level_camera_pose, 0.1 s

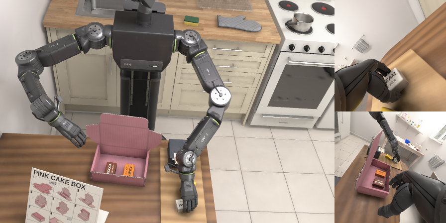R -257 1125 900, 7 98 16, 92 0 -40, 60, tips 12 3 105, 17 75 105, 3 75 105, -10 76 102, -23 78 91. L 202 1298 722, 3 99 -12, -17 12 98, 42, tips 13 -12 104, 18 -67 105, 3 -67 105, -11 -65 102, -24 -66 92. Base. Camera 2148, 7 72 69, 99 -10 0
R436781475507598516592500460060t500500500i500500500m500500500r500500500l500500500 L550824430503599488483512598042t500500500i500500500m500500500r500500500l500500500 B500500500

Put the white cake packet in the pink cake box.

R436781475507598516592501460060 L550824430503599488483512598025t501482497i500508499m500503499r500501500l500501500
